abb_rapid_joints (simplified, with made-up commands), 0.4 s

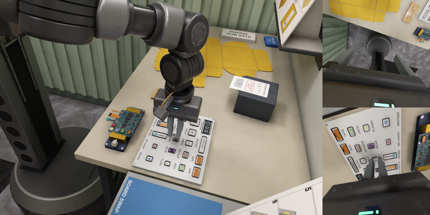R joints 93 24 -114 79 -68 7 60, 589 -239 39, -1 0 -100, -100 8 1, 12. L joints 127 23 -93 133 -74 33 -156, 362 136 308, 0 0 -100, 0 -100 0, 110. Torso joints 717. Base. Camera 637 -710 530, -14 75 -65, 98 21 4
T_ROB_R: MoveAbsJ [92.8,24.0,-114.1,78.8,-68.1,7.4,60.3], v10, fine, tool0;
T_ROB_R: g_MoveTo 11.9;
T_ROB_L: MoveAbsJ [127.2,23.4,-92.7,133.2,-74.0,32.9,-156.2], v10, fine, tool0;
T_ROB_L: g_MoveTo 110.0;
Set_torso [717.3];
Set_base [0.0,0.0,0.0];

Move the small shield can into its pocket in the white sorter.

T_ROB_R: MoveAbsJ [91.3,18.3,-116.1,63.8,-67.1,12.2,52.4], v150, fine, tool0;
T_ROB_R: g_MoveTo 7.9;
T_ROB_L: MoveAbsJ [127.2,23.3,-92.7,133.1,-74.0,32.9,-156.2], v10, fine, tool0;
